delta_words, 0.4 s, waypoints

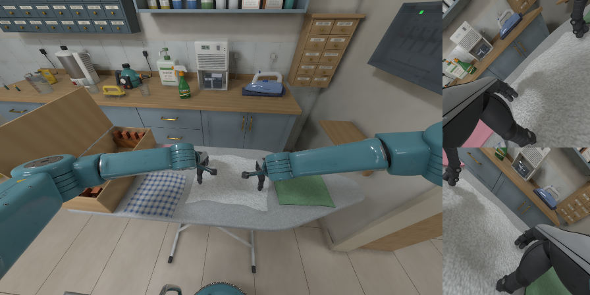R 152 491 350, 0 100 0, 14 0 99, 80, tips 15 0 125, 21 94 126, 4 94 125. L -76 492 380, 0 100 0, -13 0 -99, 80, tips 15 1 124, 21 -94 126, 4 -94 125. Base. Head 6 43. Camera 1398, 0 68 73, 100 0 0

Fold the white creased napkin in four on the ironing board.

R down 12 close 1t500500500i500500500m500500500 L down 12 open 1t500500500i500500500m500500500 B500500500
